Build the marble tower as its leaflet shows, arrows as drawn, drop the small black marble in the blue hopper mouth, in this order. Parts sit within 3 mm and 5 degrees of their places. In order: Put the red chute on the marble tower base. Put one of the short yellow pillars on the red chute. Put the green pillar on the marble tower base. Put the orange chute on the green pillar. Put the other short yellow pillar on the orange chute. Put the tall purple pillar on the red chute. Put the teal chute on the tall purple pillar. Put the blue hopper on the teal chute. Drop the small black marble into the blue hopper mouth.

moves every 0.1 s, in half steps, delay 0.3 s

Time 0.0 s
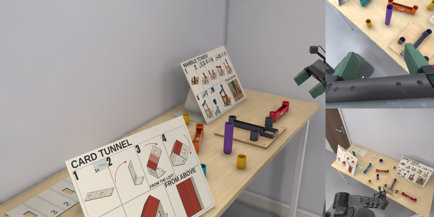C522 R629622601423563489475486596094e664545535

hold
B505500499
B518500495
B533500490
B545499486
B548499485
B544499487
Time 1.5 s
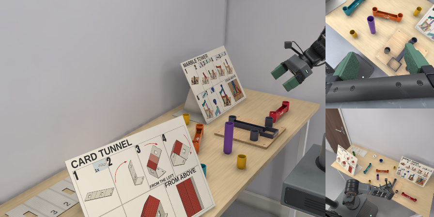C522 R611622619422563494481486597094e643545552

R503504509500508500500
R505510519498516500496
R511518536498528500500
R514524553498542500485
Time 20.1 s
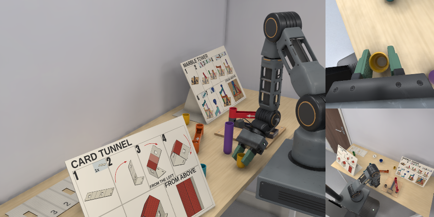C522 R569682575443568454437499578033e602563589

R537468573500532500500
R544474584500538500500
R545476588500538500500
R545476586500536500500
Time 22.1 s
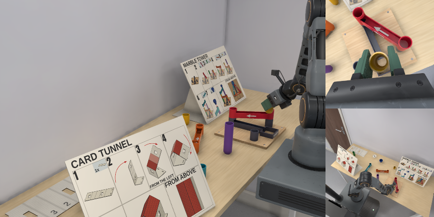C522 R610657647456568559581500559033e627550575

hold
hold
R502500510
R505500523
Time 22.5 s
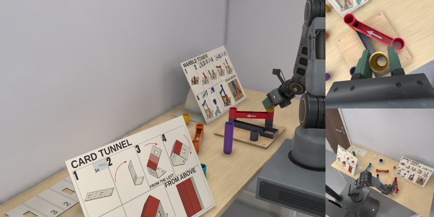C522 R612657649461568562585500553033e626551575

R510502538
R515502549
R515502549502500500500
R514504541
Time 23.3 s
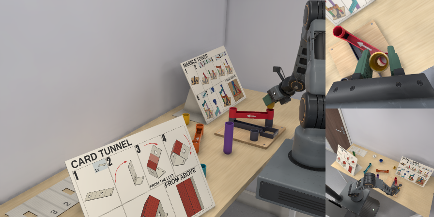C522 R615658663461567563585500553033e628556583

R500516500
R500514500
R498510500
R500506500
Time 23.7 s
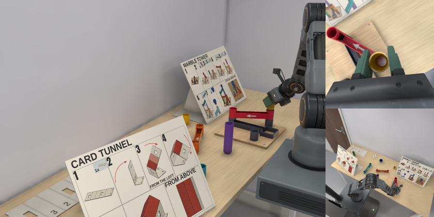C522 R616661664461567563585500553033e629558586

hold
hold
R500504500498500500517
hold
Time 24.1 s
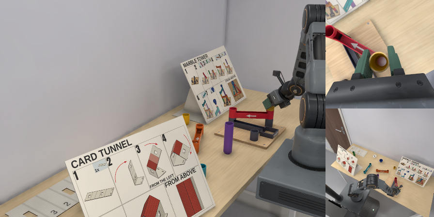C522 R616663664461567563585500553033e629559587

hold
hold
hold
hold
hold
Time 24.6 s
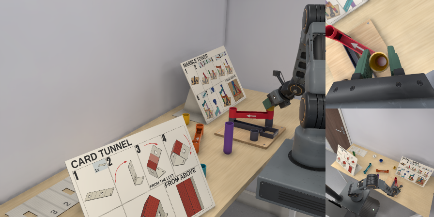C522 R616663664461568562585500553040e629559587

hold
R501496496
R503490492
R508480489
R512466486502502500500
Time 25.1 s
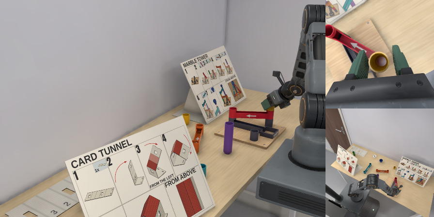C522 R616663664461568562585500553050e629558587

R519452483504506501500
R529442484506510503500
R542438492507516505500
R556442503511522506500
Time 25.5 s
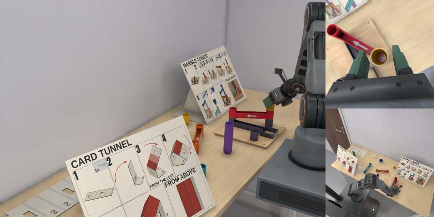C522 R618659661461567563585500552050e629555583

R564454508513524506500
R565466510511524506500
R555476511510520504500
R537486508506512501500
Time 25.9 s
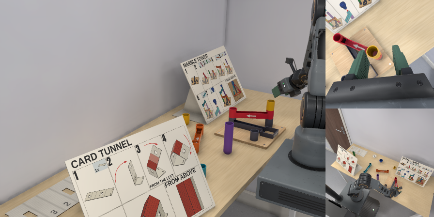C522 R627646660467562572591500542050e630549572

R520492503504506501500
R508496501
hold
hold
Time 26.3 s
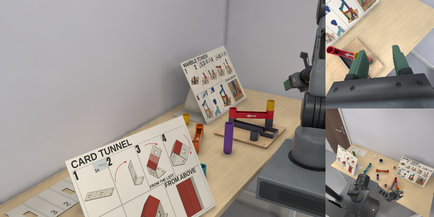C522 R639640661476556580596500528050e633548569

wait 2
B500500501
B501500507
B502500517
B502500527
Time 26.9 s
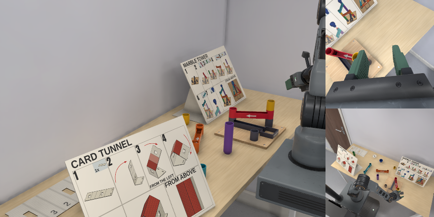C522 R640639662477555580596500527050e633548569

R498500500 B503500535
R498500500 B504500543
B504500550
R498500500 B504500557
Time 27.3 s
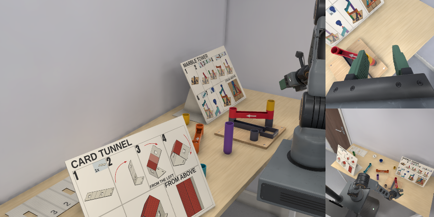C522 R629639662471555578594500534050e629548569

B505500563
B506500568
B506500573
B506500577
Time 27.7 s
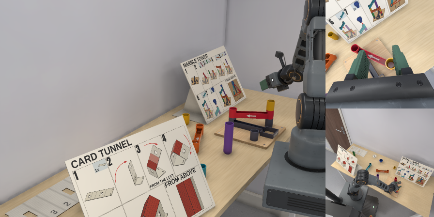C522 R608639660460555573588500548050e623548569

B507501578
B507501580
R498500500 B507501580
B507501581
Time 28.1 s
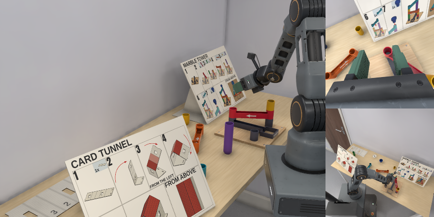C522 R573639651443555561573500569050e610548566

B507501579
B506500576
B506500573
B506500569
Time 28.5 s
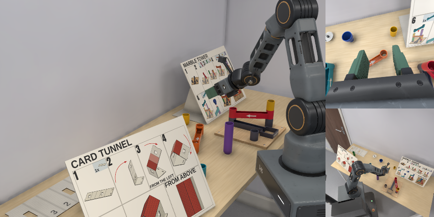C522 R542640633429555545554500584050e599548560

B506500564
B505500558
B504500551
B503500543
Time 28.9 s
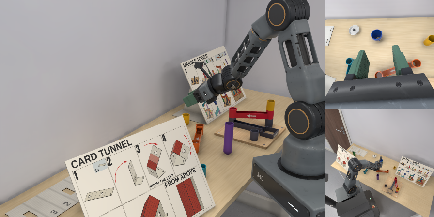C522 R520640612421555529534500594050e591548552

R502500502 B503500536
B503500528
B502500519
B501500510
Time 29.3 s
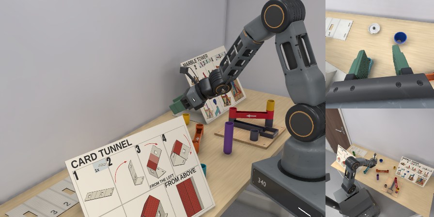C522 R508639596418555517521500598050e587548547

R502498502
hold
R500500500
hold
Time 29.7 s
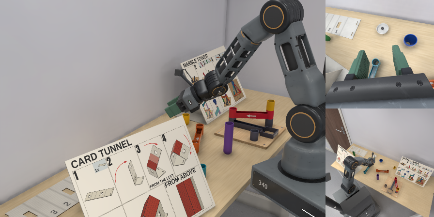C522 R506640591418555514517500599050e586548545

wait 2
R491502491500496500500
R481506479500488498500
R465512462499480496500
R452516446499472494500
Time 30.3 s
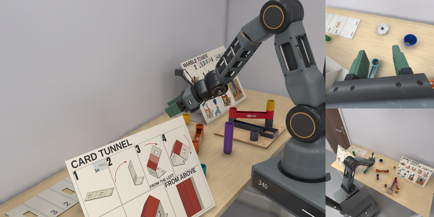C522 R505639591418555514517500599050e586548545

R438520430501464492500
R431524420501460492500
R430524418501458492500
R430524416502458490500
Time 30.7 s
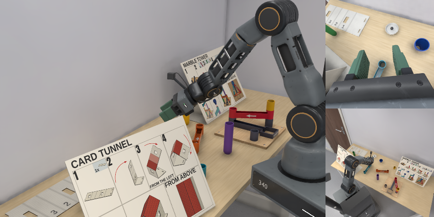C522 R497642581419558499499500600050e579551546

R430524416502458490500
R432524418501460492500
R431524420503462492500
R431522420505462493500
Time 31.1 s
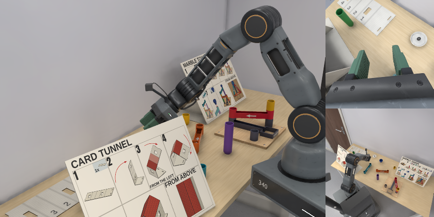C522 R481648563427564475468500595050e567557545

R431522422505464495500
R431524422505464495500
R433524423505464493500
R433524425505466495500
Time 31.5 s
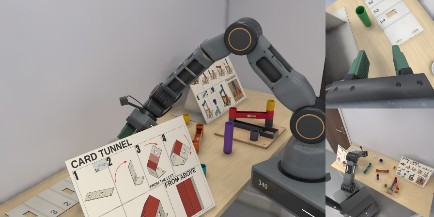C522 R466653545441569458441500581050e554567542

R439526434505472497500
R452526444505478497500
R470520461502486498500
R481516477500492500500
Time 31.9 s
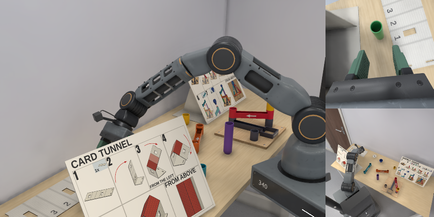C522 R453658530456573448424500565050e545578538

hold
R498502500
hold
hold
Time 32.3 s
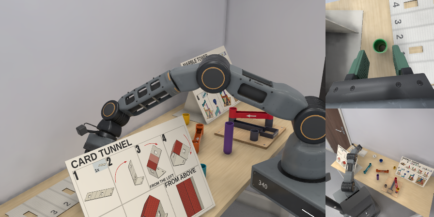C522 R445663520464575445416500555050e538590535

R497508495
R494518489
R489530480
R486538475500498500500
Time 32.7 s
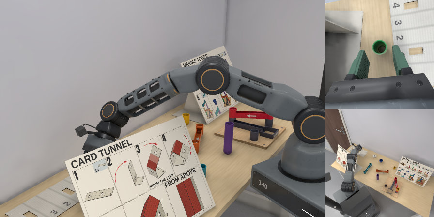C522 R445663520464575445416500555050e538590534

R485538477
R488532484
R493520491
R499510496
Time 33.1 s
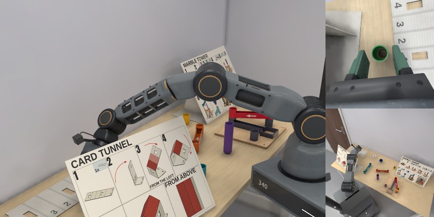C522 R442671515465575444416500554050e535598532

hold
hold
R500500500500500500460
R500500500500500500460
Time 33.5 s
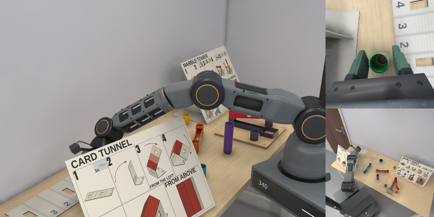C522 R441674514465575444416500554050e534600532

R500500500500500500460
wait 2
R500500500500500500460
R500500500500500500467
hold
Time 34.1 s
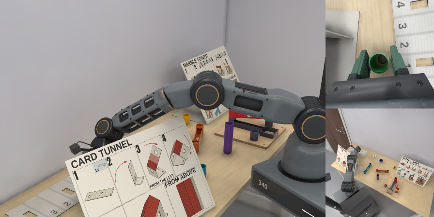C522 R441675514465575444416500554033e534600532

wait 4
R500492500
R502482502
R509472509500504500500
R519466519500508500500
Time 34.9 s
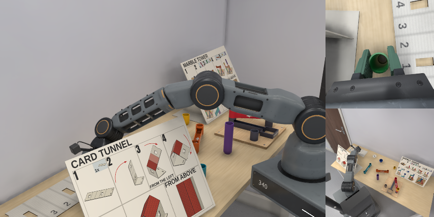C522 R441674514465575444416500554032e534600532

R535466536500512500500
R549470550500516500500
R561478562500522500500
R570484572500526500500
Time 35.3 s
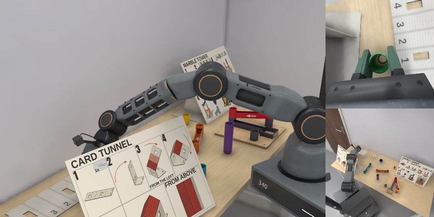C522 R444668517462575446418500558032e536593533

R573488574500528498500
R573488574500528498500
R573488574500530500500
R573488576500530500500
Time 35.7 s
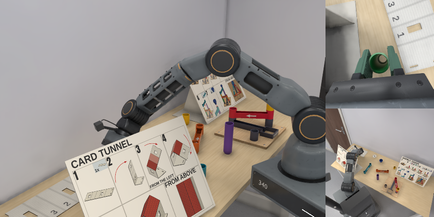C522 R460663534451575455432500573032e548574539

R571488574500530498500
R573488574500532498500
R573488576502534498500
R571488576502534500500
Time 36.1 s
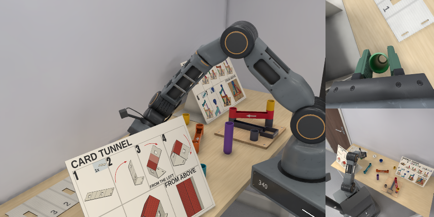C522 R476660550442575467451500587032e559563544

R573488576500534500500
R575490577500536498500
R575492575500536498500
R578494571500538500500
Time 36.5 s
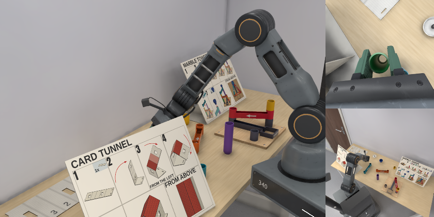C522 R493658567436575483475500597032e571556547

R582496570500538500500
R584498570500538500500
R583500568500540500500
R585502566500540498500
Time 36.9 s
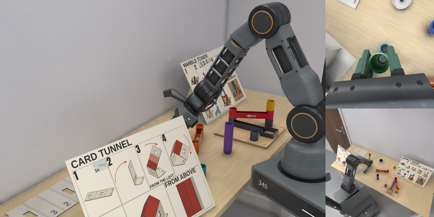C522 R508656581434575500500500600032e578552548

R585500566500540498500
R587500568502542500500
R585500568502542500500
R587500568500542498500
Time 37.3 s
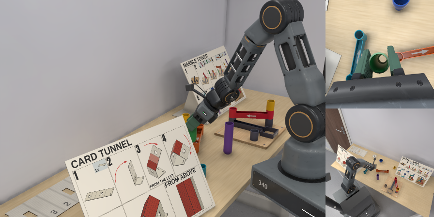C522 R530656598438575522533501594032e589549549

R587500568500542498500
R588498568500542500500
R589498567500542500500
R587498562502542500500
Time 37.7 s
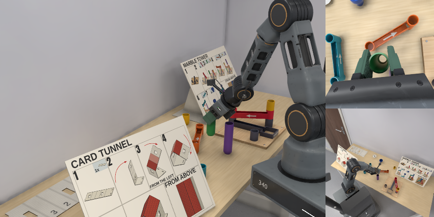C522 R547656611446575538558500582032e594548551

R586500544502540498500
R579500523500536498500
R565500498500528500500
R549504481500520500500
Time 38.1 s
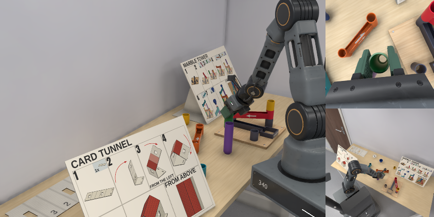C522 R569657625462575554583501556032e600548554

R534506477500514498500
R519504483
R507504491500502500500
hold
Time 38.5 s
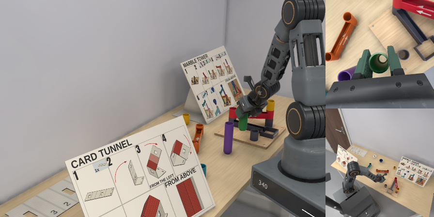C522 R580657622472575560591500542032e603547551

hold
hold
R507500507
R518500515
R532500525
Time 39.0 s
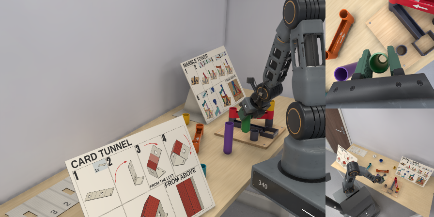C522 R581658621473575560591500541032e603547551

R541500535502502500500
R539502532
R534504528
R523506520
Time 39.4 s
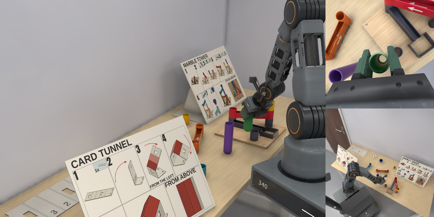C522 R587658625473575560591500541032e606548554

R513512510
R504514503
R500516500
R500516500
